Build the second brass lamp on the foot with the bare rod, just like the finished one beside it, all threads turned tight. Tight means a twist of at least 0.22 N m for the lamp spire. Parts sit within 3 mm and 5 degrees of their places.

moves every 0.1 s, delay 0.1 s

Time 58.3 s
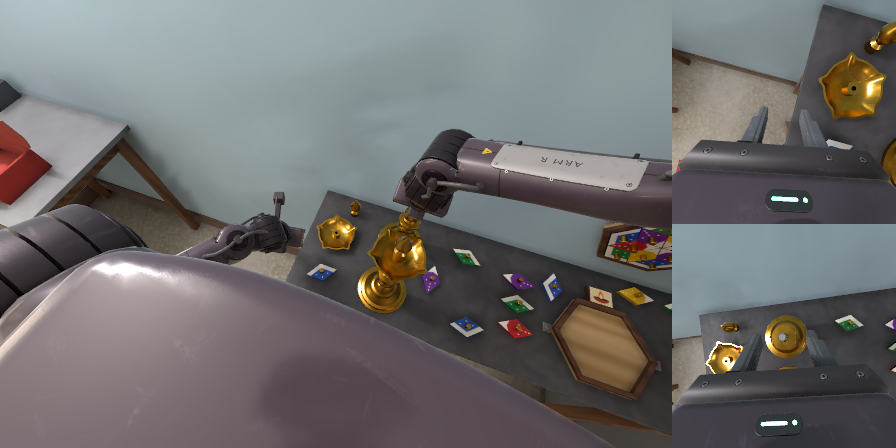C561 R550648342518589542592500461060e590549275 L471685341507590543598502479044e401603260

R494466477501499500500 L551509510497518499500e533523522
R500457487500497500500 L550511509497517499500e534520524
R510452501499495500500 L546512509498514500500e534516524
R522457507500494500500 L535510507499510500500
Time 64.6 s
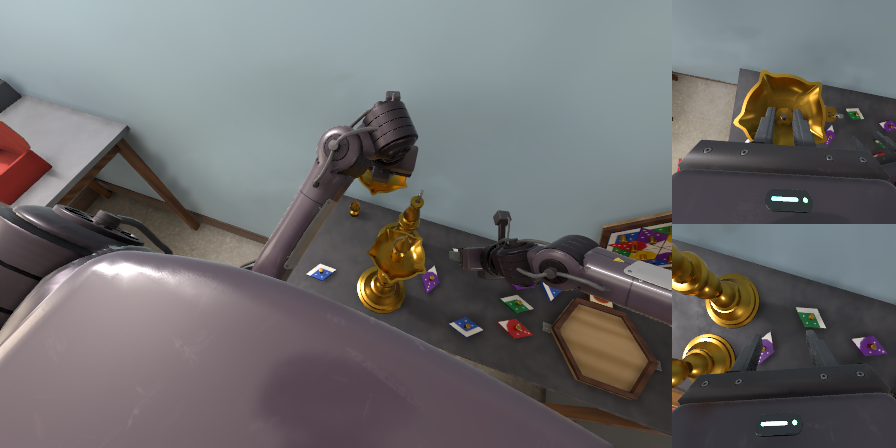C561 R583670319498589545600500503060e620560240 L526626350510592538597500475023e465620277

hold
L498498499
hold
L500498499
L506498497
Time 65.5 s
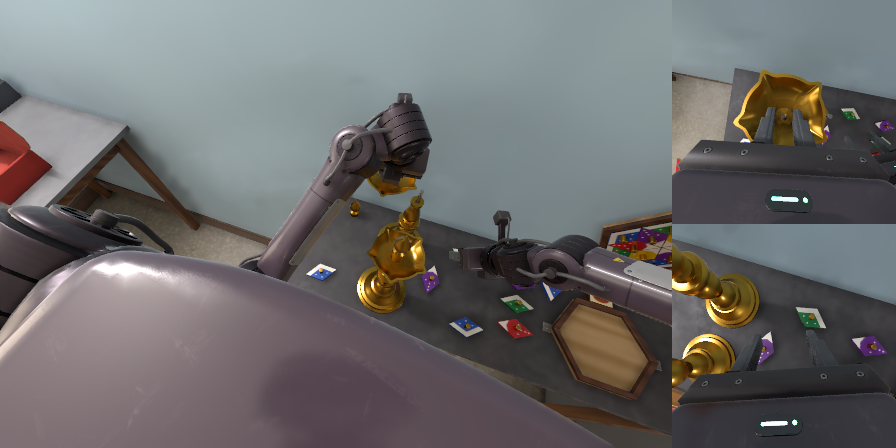C561 R583670319498589545600500503060e620560240 L532627348510592538597500475023e466619279

L525498493
L525498493
L524498493
L521500494
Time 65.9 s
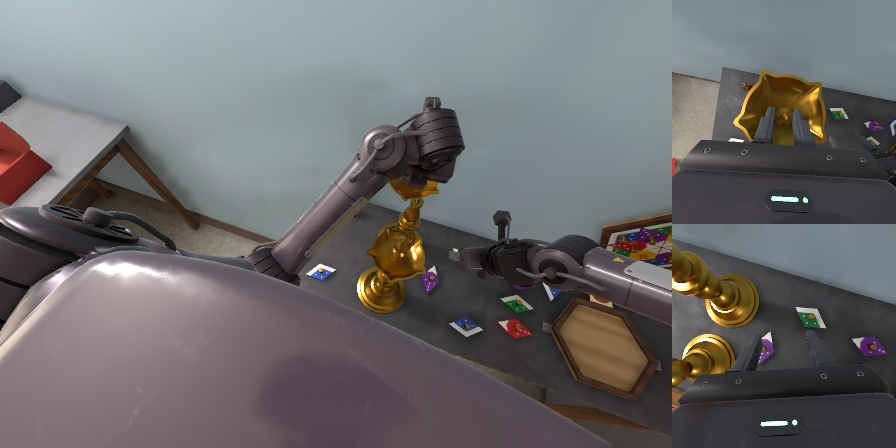C561 R583670319498589545600500503060e620560240 L544627346510592538597500475023e470617284

L516503495
L508506497
L502507498
L498507499
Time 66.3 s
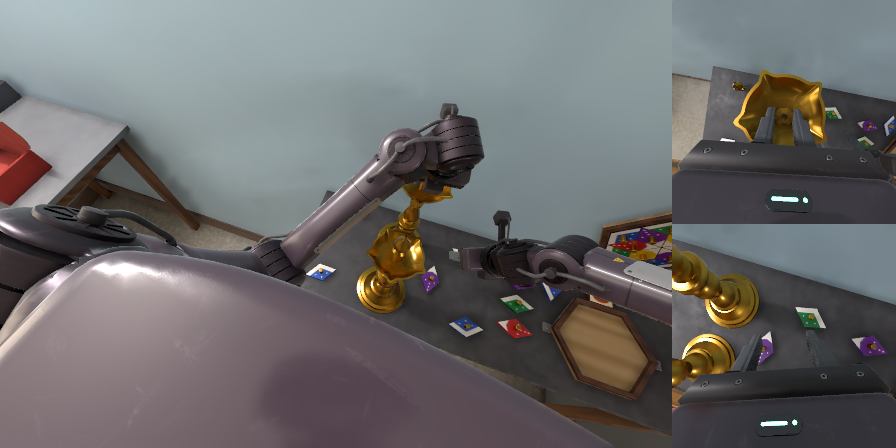C561 R583670319498589546600500503060e619560240 L550629344510592538597500475023e472615287

L498508499
L498513499
L498517500
L499516500
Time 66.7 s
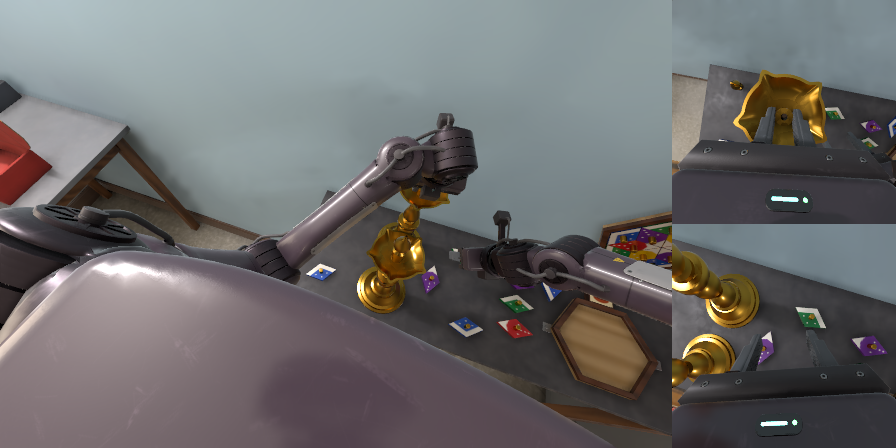C561 R583670319498589546600500503060e620560240 L550635344510592538597500475023e470616287

L498512499
L498509499
L499506499
L498502499
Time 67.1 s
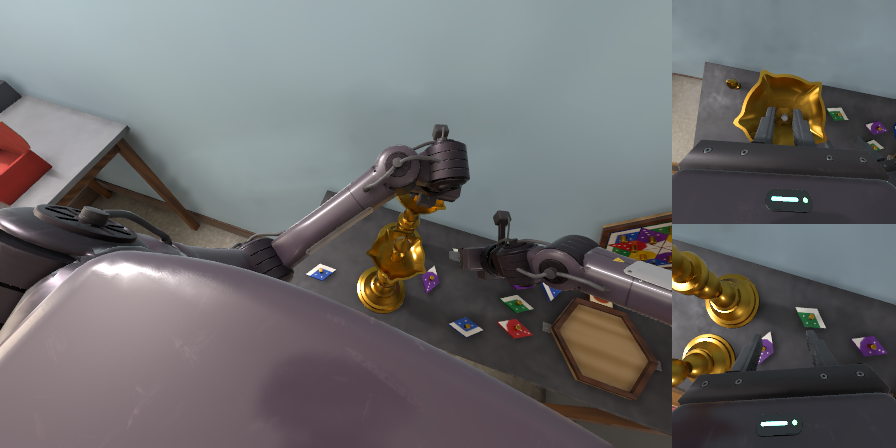C561 R583670319498589546600500503060e620560240 L550640344510592538597500475023e467616288

L498500499
hold
hold
L498498499
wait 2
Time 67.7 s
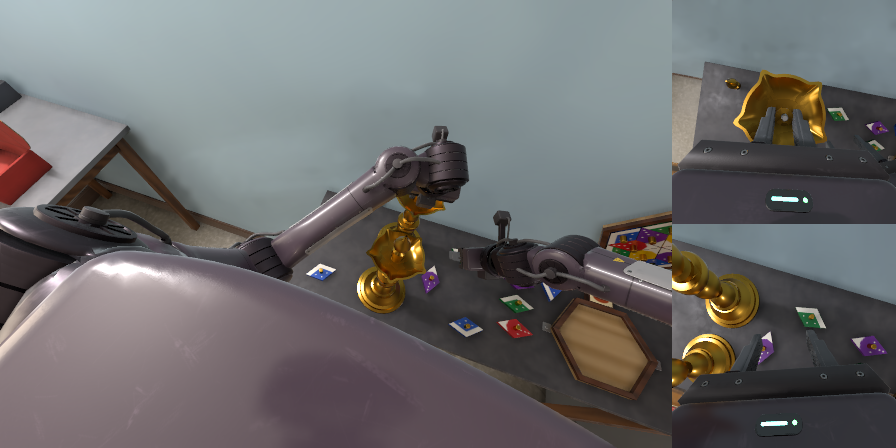C561 R583670319498589546600500503060e620560240 L550641344510592538597500475023e467616289

hold
L499499500500500500531
hold
hold
hold
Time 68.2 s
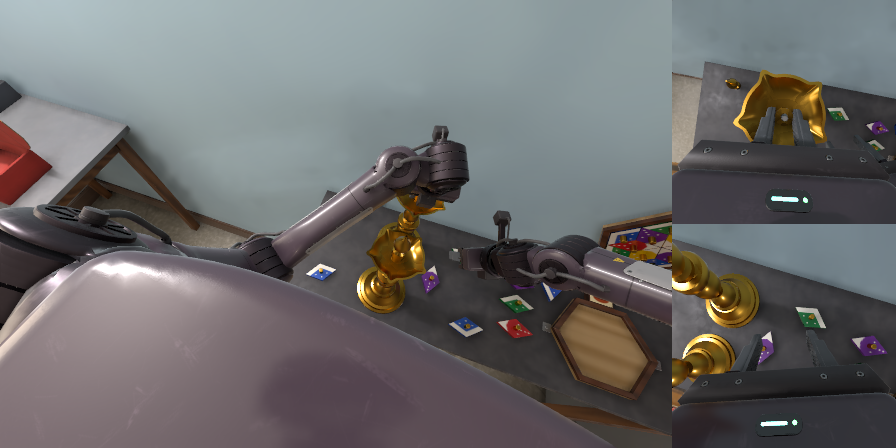C561 R583670319498589546600500503060e620560240 L550641344510592538597500475023e467616289

hold
L498500499
hold
hold
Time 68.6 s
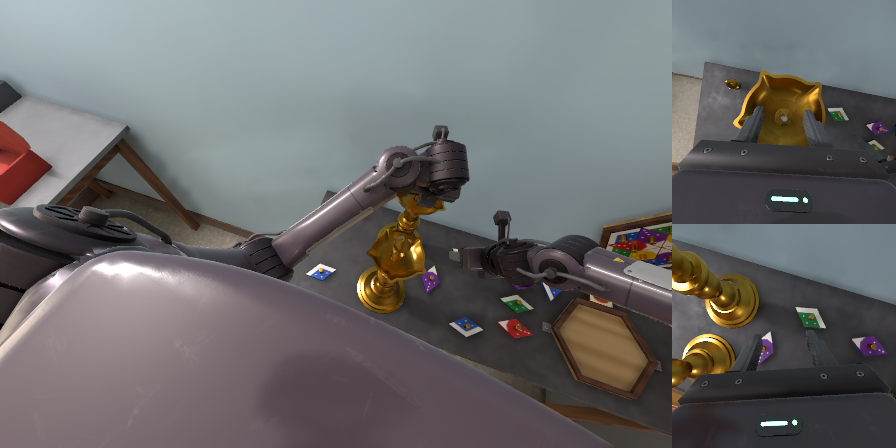C561 R583670319498589546600500503060e620560240 L550641344510592538597500475054e467616289

L498497498
L498491496
L496482493
L490472491
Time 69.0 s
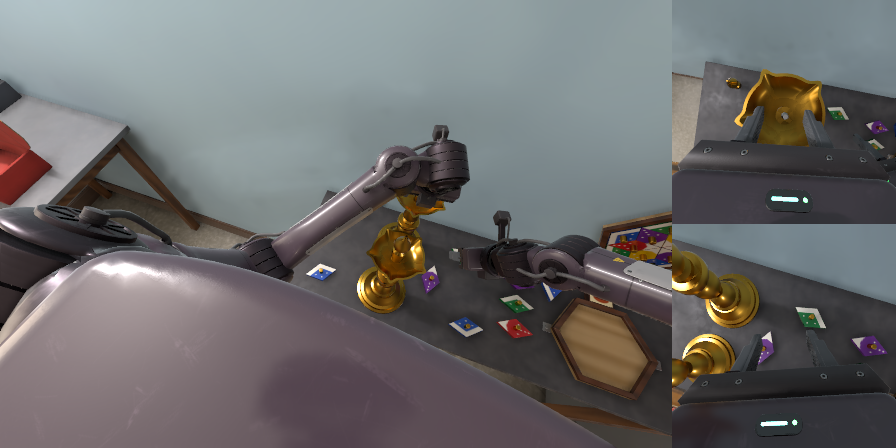C561 R583670319498589545600500503060e620560240 L550639344510592538597500475054e468616288

L480470494
L466482505501501500500
L456494516501502500500
L452501522501502500500
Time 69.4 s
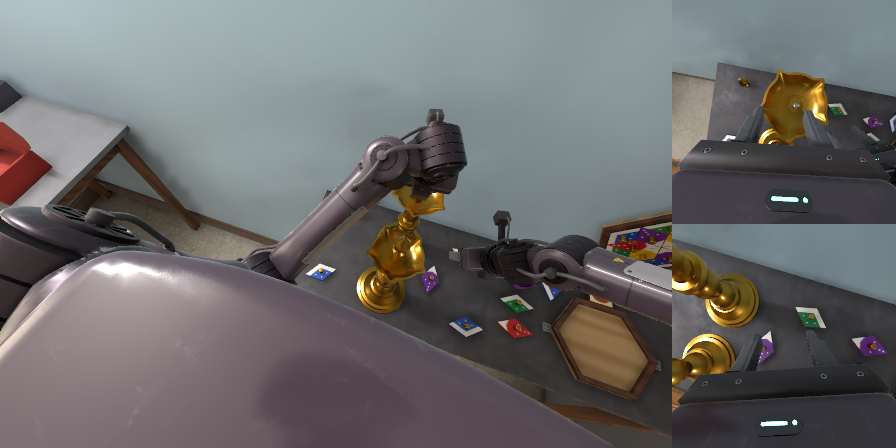C561 R583670319498589546600501503060e619560240 L541629343510592538597500474054e467618282

L454506522501503500500
L458514522501503500500
L464523521501503500500
L473533519501503500500
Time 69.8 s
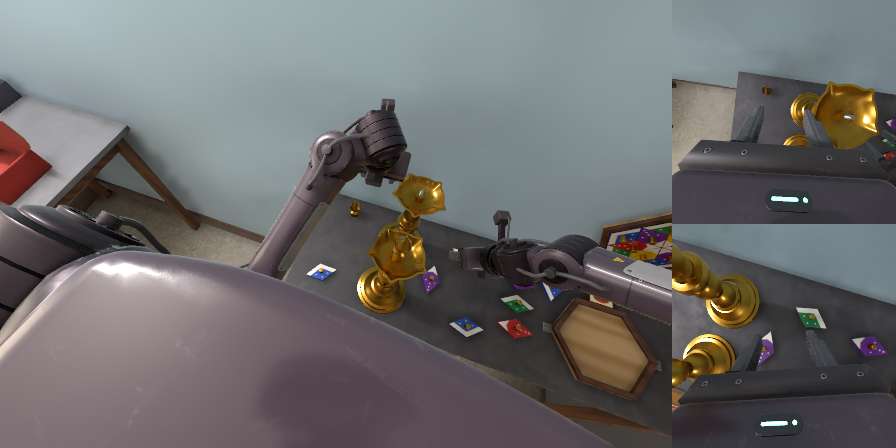C561 R583670319498589546600500503060e620560240 L523632352513591539595500470054e461621275

L482541516501503500500
L491546514501503500500
L497548512501503499500
L499548510501503499500e470491520
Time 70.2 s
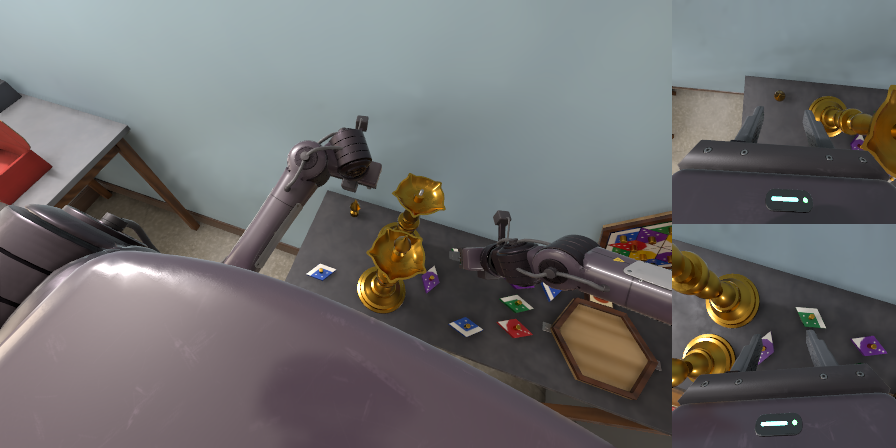C561 R583670319498589546600500503060e620560240 L515650360514591539594500465054e448621278

L500548509501503499500e479491518
L500546509e487492518
L500540508501501500500e494493516
L500528505501501500500e500496510
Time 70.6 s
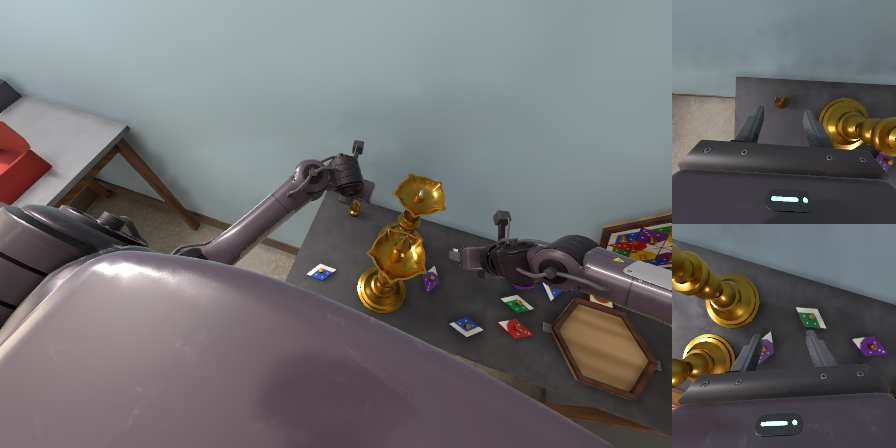C561 R583670319498589545600500503060e620560240 L514671365516590539592500462054e438617285

L500516503
L500506500
hold
L500499499
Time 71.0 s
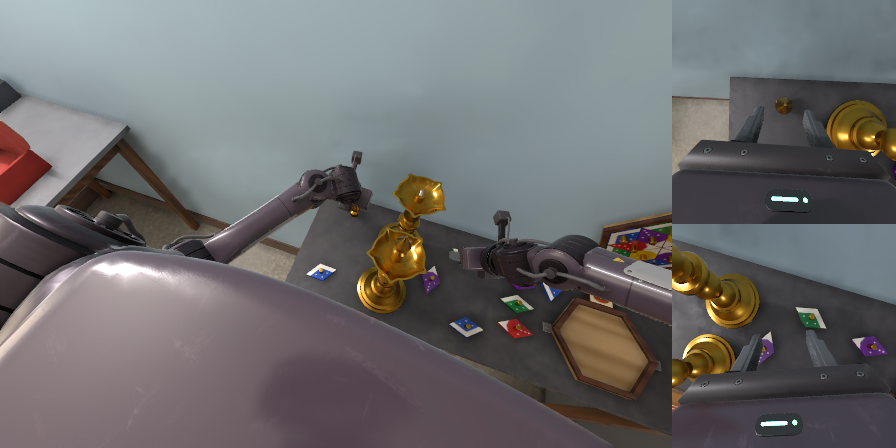C561 R583670319498589545600500503060e620560240 L514680367517590540592500461054e437616288

hold
L500501500
L501507501
L502513502500501500500
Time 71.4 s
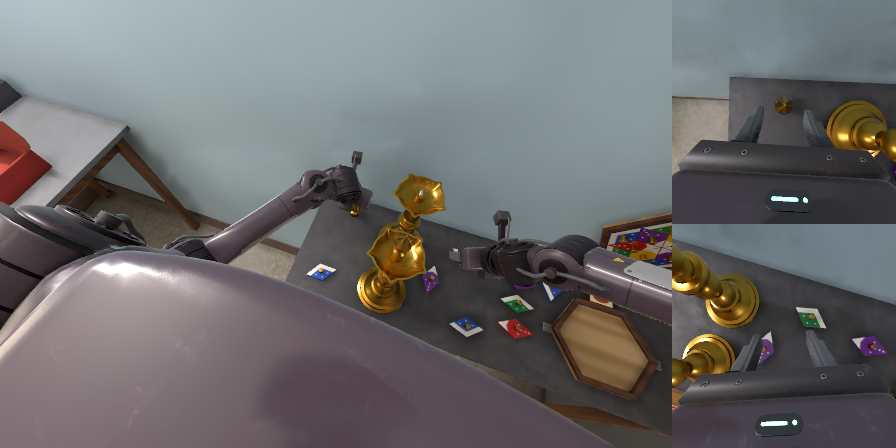C561 R583670319498589545600500503060e620560240 L515680367517590540592500461054e437616288

L502518504
L502521506
L503523505
L503521505
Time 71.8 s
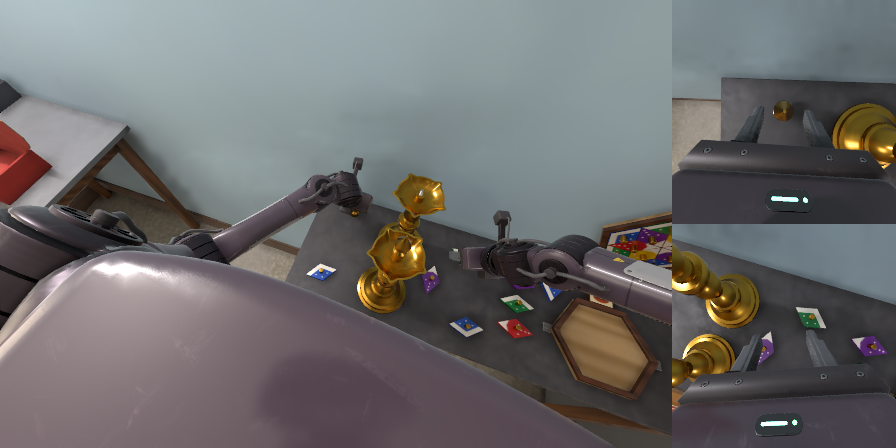C561 R583670319498589545600500503060e620560240 L516689369517590540592500460054e440616291

L501517504500500499500
L501511502
L500505500
hold
